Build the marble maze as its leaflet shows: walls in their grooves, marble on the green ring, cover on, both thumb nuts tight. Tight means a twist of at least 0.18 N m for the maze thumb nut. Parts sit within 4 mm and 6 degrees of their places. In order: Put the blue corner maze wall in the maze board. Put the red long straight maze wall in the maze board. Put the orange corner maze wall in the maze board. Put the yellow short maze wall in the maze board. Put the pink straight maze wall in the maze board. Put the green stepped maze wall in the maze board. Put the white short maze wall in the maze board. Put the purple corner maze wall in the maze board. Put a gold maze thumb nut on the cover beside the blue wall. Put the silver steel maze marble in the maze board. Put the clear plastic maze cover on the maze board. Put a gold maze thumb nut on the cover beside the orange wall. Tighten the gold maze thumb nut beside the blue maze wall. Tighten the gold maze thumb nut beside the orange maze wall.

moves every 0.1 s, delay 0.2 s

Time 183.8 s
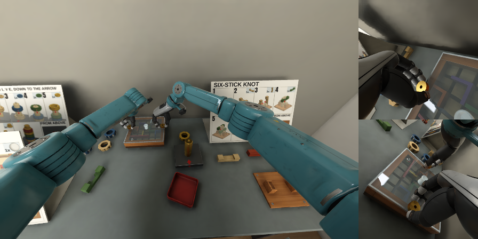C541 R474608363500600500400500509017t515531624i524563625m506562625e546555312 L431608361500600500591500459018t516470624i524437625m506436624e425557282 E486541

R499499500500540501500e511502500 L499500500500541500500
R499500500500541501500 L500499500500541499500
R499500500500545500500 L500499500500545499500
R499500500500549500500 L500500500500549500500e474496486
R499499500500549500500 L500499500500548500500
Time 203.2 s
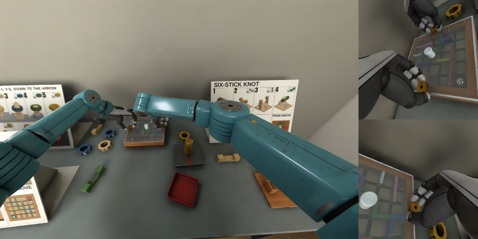C541 R473608363500600500540500592021t515528624i524563625m506565625e530552309 L431608361499600499432499427022t514472624i524435625m506435625e404557275 E486541

R500500500499457501500t500497500 L500499500501456499500m500496500
R500500500499453500500e535497504 L500500501501453499500t501502500
R500500500500449500500 L500500501500449500500t501501500
R501500501500451501500e521495501 L500499501500450500500
R501500501499456501500 L500498501501455500500
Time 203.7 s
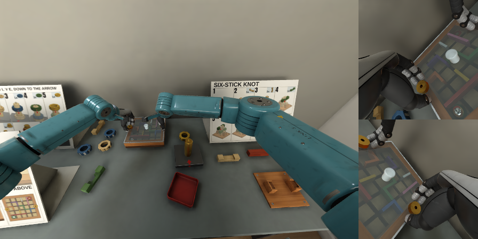C541 R473608362501600500463501593033t515523624i524570625m506571625e550551314 L431608360500600500503500400032t514477624i524430625m506429625e398558271 E486541

R500499502500459501500 L500499500500459501500
R500500501500460501500 L500501500499460501500
R501500501500460500500 L500500500499460500500
R500500500500461500500 L500500499500461500500
R499500499500474501500 L500501499500474500500
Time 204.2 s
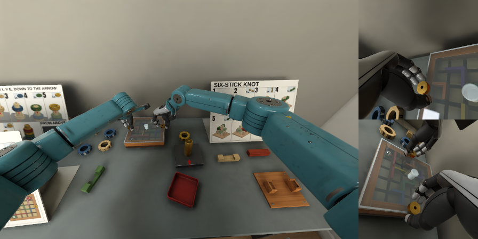C541 R474608363501600500407500538033t515523624i524570625m506571625e554553313 L431608361500600500575500433033t515477624i524430625m506429625e414559279 E486541

R499500499 L501501499
L500500499499498501500
hold
hold
hold
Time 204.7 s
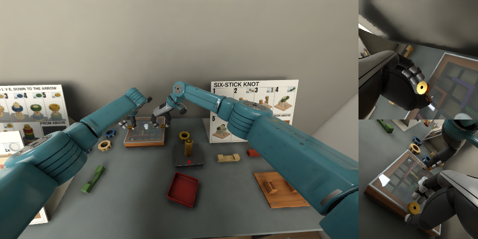C541 R473608363500600500400500502033t515523624i524570625m506571625e544554312 L431608360500600500594500466033t515477624i524430625m506429625e428556283 E486541

R500500500500499500500
Rt500502500i500498500m500498500 Lt500498500i500502500m500502500
R500500500500500500500t500505500i500495500m500495500 Lt500495500i500505500m500505500
Ri500495500
R500500500500501500500t500504500i500495500m500495500 Lt500496500i500505500m500505500
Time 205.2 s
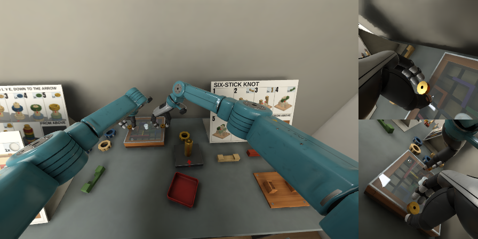C541 R473608363500600500400500501031t515523624i524569625m506570625e544554312 L431608360500600500594500466031t515476624i524431625m506430625e429556283 E486541

R500500500t500504500i500495500m500495500 L500500500500501500500t500496500i500505500m501505500
R500500500500501500500t500501500i500499500m500499500 Lt500496500m501505500
Rt501507498i499498499m500498499 L500500500500501500500t500495499i499502499m500502499
Rt502514496i499495498m500496497 Lt501488496i499505498m499503498
R500500500500503500500t502518494i499492497m500493496 L500500500500502500500t502482494i498508497m499505497
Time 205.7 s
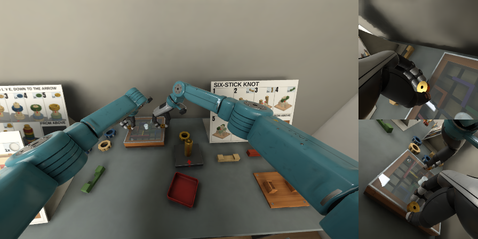C541 R473608363500600500400500502022t515527624i524563626m506564625e544554312 L431608360500600500594500465020t515472625i524436626m507437625e428556283 E486541

R500500501500515499500 L500500501500515500500m500506497
R499500501500529499500t502518495i499491497m500493498e527493504 L499500500500529500500t502483495i499511497m500507497e458505490
R499500500501537500500t502517495 L499499500500537499500
R500500499500539501500e520491502 L499499500500539499500t501483495
R499500499500539501500e509501499 L500500500500539499500i498510497
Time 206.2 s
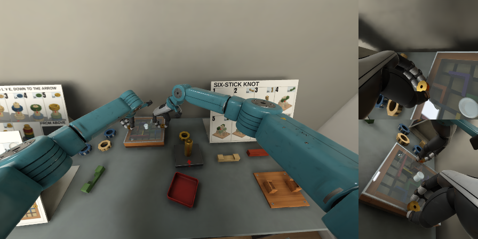C541 R474608363501600500405501530017t515530624i524562625m507562624e550553313 L431608360499600500580501440017t516469624i524436625m506438624e420558281 E486541

R499500500500540501500 L500500500500540500500
R499500500500545501500 L500500500500545500500
R499500500500549500500 L500500499500549499500
R499500500500548500500 L500499499500548499500e482494491
R499499500500545500500 L500500500500544499500
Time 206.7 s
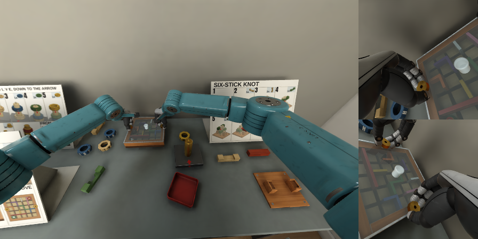C541 R474608363500600500451500587017t514530624i524562625m507562624e554552313 L431608360499600500516500401017t515469624i524436625m506438624e401559273 E486541

R500499500500543500500 L500499500500542500500t501485495m500507498
R499500500500543500500e457499491 L500499500500542500500
R499500500500543500500 L500500500500542500500
R500499499499533499500t505517495i498492498 L501500499500533500500
R500500498499517499500 L501499499500517500500t501486496m500506498
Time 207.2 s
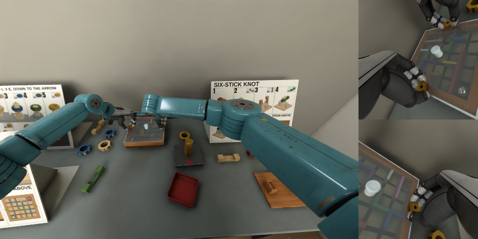C541 R473608363499600500529500596017t513530624i524562625m507562624e537553311 L430608361500600500441500419017t515469624i524436625m506438625e399558272 E486541

L501499499500505500500i498510497
Lm500505498
R500500499 Lt501486496i498509497
Rt503512497i499493498m499495498 Lt501490497i499506498m500504498
Rt501504499i500498499m500498499 Lt500496499i500502499m500501499
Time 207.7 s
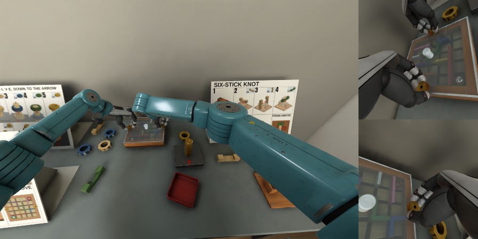C541 R474608363500600500549500587017t515530624i524563625m507562625e527553308 L431608360501600500424500434017t515469624i524437625m506438625e407556276 E486541

Rt500499500i500501500m500501500 Lt500501500i500499500m500499500
R500500499500499500500t500499500i500501500m501501500 L501500499500499500500t500501500i500499500m500499500
R500500500500496500500t500498500i499502500m500502500 L500500500500496501500t500502500i500498500m500498500
R500500500500483500500t500498500i500502500m500502500 L499500500500482501500t501502500i500498500m500498500
R500500500500468500500t500494500i500506500m500506500 L500501500500467501500t501505500i500495500m500494500
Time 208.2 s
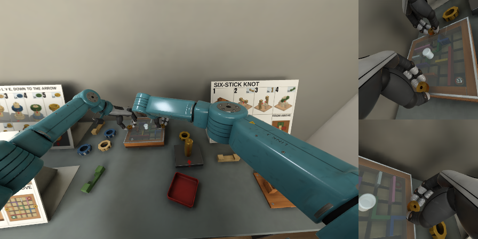C541 R474608363500600500548500588021t515529624i524565625m507564625e527553308 L431608360501600500425501433021t514472624i524435625m506436625e406557276 E486541

R500500500500460500500t500495500m500506500e543498512 L501501499500460500500t501505500m500494500
R501500500499458500500 L501499499500459499500i500496500
R501500500499458500500m500502500 L500499500501458499500
R500500500499455501500 L500500500500455500500
R500500500499450501500e530496502 L500500500500450500500
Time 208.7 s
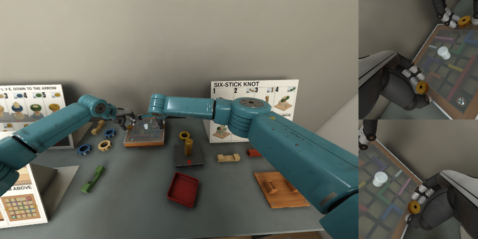C541 R474608363501600500489500599033t515523624i524571625m506571625e543552312 L431608360500600499477499403032t515477624i524430625m506430625e397557271 E486541

R501500501500450501500 L500499501501450500500
R501499502500456501500e510497501 L500500501501454500500
R500500501500460500500 L500501500500458500500
R500499502500461500500 L500500500499460500500
R500499501499460500500 L501500500499460500500
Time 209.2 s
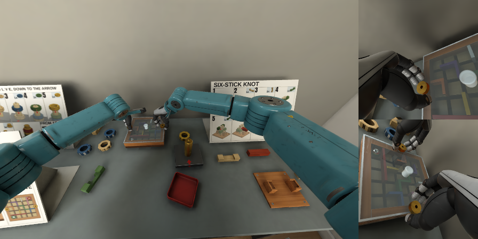C541 R474608363501600500419501558033t515523624i524571625m507571625e556551314 L431608360500600501558500418033t515477624i524429625m506430625e405558275 E486541

R500500500500460501500 L501500500499461500500
R499500499500472501500 L500501499500473501500
R500501499500488500500 L500500498500488501500
L500500499
hold
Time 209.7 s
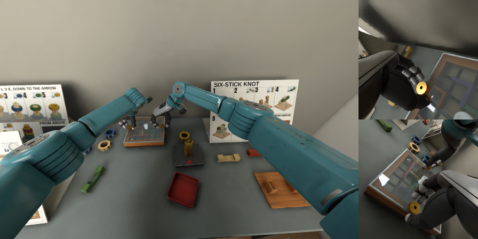C541 R473608362500600500400500502033t515523624i524571625m506571625e545555312 L431608360500600501594500465033t515477624i524429625m506430625e427556282 E486541

hold
hold
Rt500501501i500498500m500499501 Lt500498500i500501500m500501500
Rt500506501i500495500m500494501 Lt500495500i500505500m500506500
R500500500500501500500t500504500i500495500m500490500 Lm500504500
Rt500506500i500495500m500494500 L500500500500501500500t500496500i500505500m501504500
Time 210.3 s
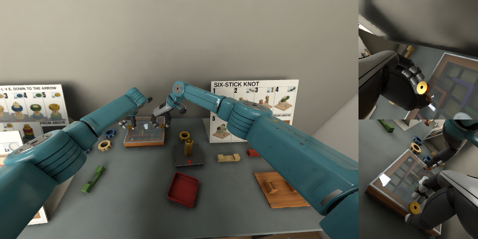C541 R474608363500600500400500501032t515523624i524570625m506571625e544554312 L431608360500600500594501466032t515476624i524430625m506430625e428555283 E486541

R500500500t500501500i500495500m500495500 Lt500496500i500505500m501504500
R500500500500501500500t501506499i499498500m500498499 Lt500496500i500505500
Rt501511497i499497499m500496498 L500501500500501500500t500501500i500501500m500501500
R500500500500503500500 L500501500500504499500t500494498i499502499m499502499
R500500501500517500500t501511497i499497499m499495498 L500501500499517499500t501486496i499505498m499505498e475502495
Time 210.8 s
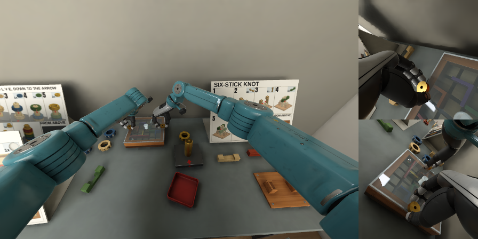C541 R474608363500600500400500503020t515528625i524563625m507563626e544554312 L431608360500600501594501465020t515471625i524437626m507436625e428556283 E486541

R500500501500532500500t501512496i499496498m499494497 L500500500499531500500t502481494i499508497m499508497
R500499500501538500500e527488503 L499500499500538500500
R499500500500539501500t501514496i499494498m500493497e517492501 L499500499500539500500i499509498m500509497
R499499500500539501500t501516495m500492497e507501500 L499500500500539500500t500483495
R500499500500541501500t501517495i499493498 L499500500500541499500m500508497
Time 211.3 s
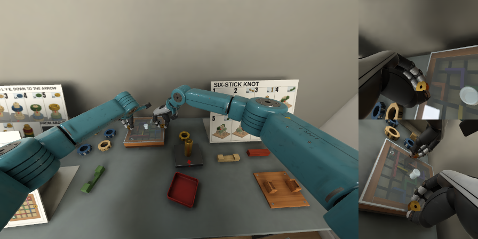C541 R474608363501600501411501545018t515530624i523563624m506563625e554553313 L431608360500600500569500428017t517469624i524437625m506437625e414557279 E486541

R500499500500546500500t501518495i499492498m500490496 L499500500500546499500
R499499501500549500500 L500500500500549499500e476495487
R500499501500548500500t501517495 L500500500500547500500t499484495i498508497m500507497
R500499501501545500500 L500500500500544500500t499485495i498507497
R501499500501543500500 L499500500500542499500t499486495
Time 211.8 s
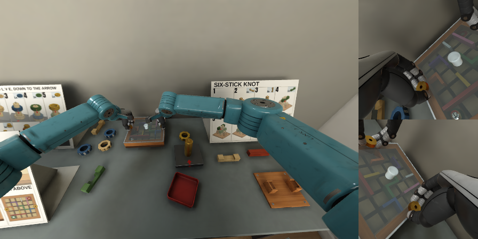C541 R473608363500600500470500596017t514530624i523562625m507563625e551553313 L431608360500600500496500400017t516469624i524438625m506437625e398557271 E486541

R501499500500542500500t502511497i499497499m499493497 L499500500500542499500i499507498
R501499500500541500500e455496488 L499500501500541500500t500483495i499508498m500508497
R501499499500529499500 L500499500501530500500
R501499499500513499500 L501499500501514500500
hold
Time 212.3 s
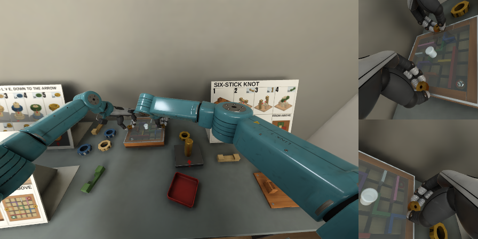C541 R473608363500600500544500590018t515530624i523563625m506563625e531554309 L431608360500600499429500429017t516469624i524438625m507437625e403557274 E486541

Rt501514496i499494498m500492497 Lt499484495
Rt501516495i499493498m500491496
Rt501517495m499490496 Lt499485495i499507498
R500499500i499493498m499490496 Lm499507497
Lt500486495
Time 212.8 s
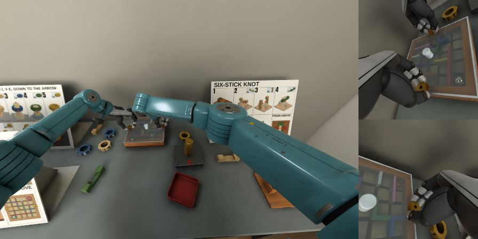C541 R474608363500600500550500587018t515530624i523563625m507563625e526553308 L431608360500600500425500434017t515469624i524438625m507437625e406556276 E486541

L500499500
Rt500515495m500491496
Rt500510497i500496499m500493497 Lt500484495m500508497
hold
Rt500511497
Rt500507498i499497499m500496498 Lt500489497i499505498m500505498
Rt500502500i500499500m500499500 Lt500497500i500501500m500501500
Rt500499500i500501500m500501500 Lt500501500i500499500m500499500
R500500500500499500500t500499500i500502500m500501500 L500499500500499500500t500501500i500498500m500499500
R500500500500494500500t500498500i500502500m500502500 L500500500500494500500t500502500i500498500m500498500
R500500500500479500500t500498500i500503500m500503500 L499500500500479500500t500502500i500497500m500497500
R500500500500465500500t500495500i500505500m500506500 L500501500499465500500t500505500i500494500m500495500
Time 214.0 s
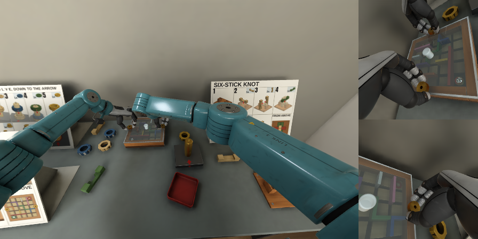C541 R473608363500600500549500587021t515528624i524564625m506564625e527553308 L431608360500600500425500434020t515471624i524437625m506435625e406556276 E486541

R500500500500459500500i500505500 L501501499500459500500
R500500500500457501500t500497500e541498509 L501500499501458500500i500496500m500497500e489505492
R500501500499456501500 L500499500501456499500
R501500500499453500500 L500500501500452499500
R500500499499449500500e528496502 L500500501500449500500
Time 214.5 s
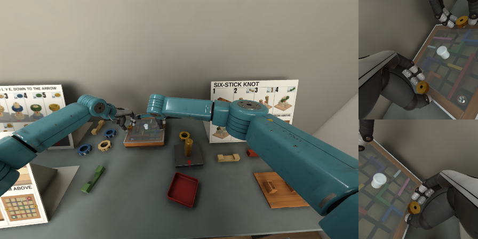C541 R473608363501600500493500600032t515523624i524570625m507571625e544554312 L431608360499600500473500404032t515477624i524430625m506430625e397558271 E486541

R500500500500451501500 L501500500500451500500
R500500501500457501500 L500499500500456500500
R500500501499460501500 L500499500500459500500
R500500501499460501500 L500500500500460501500
R500500501500460500500 L500500500499460501500
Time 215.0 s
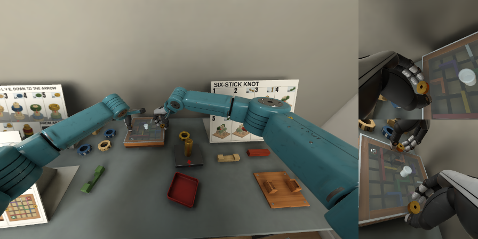C541 R474608363501600500420501560033t515523624i524570625m506571625e556553313 L431608360501600500555500416033t515477624i524429625m506429625e407559276 E486541

R500500500500463500500 L500500500499463500500
R499499499500477501500 L500500499499477500500
hold
hold
L501500500
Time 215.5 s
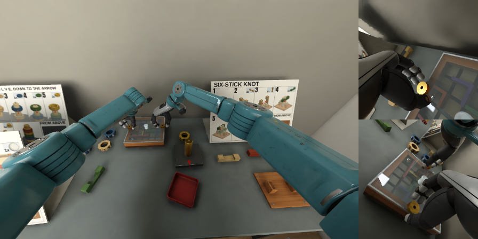C541 R473608363500600499400500502033t515523624i524570625m506571625e544555312 L431608360501600500594500465033t515477624i524429625m506429625e428556282 E486541

L501500500500500500500
hold
Rt500504500i500497500m500496500 Lt500496500i500503500m500503500
Rt500506500i500496500m500495500 Lt500495500i500505500m500505500
Rt500506500i500496500m500495500 Lt500495500
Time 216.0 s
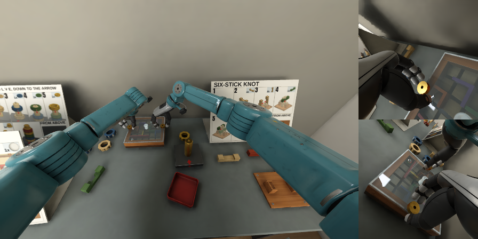C541 R474608363500600500400500502033t515523624i524570625m506571625e544555312 L431608360500600500594500466033t515477624i524429625m506429625e429556283 E486541

Rt500505500i500496500m500495500 L500501500500501500500t500496500i500505500m500505500
Rt500499500i500496500m500495500 Lt500496500i500505500m500505500
R499500500500501500500t500499500i500496500 Lt500496500
Rt500506499i499499500m500498499 L500500500500501500500t500496499i499502499m500501499
R500500500500501500500t501514497i499497499m500497498 Lt501489497i498504498m500503498
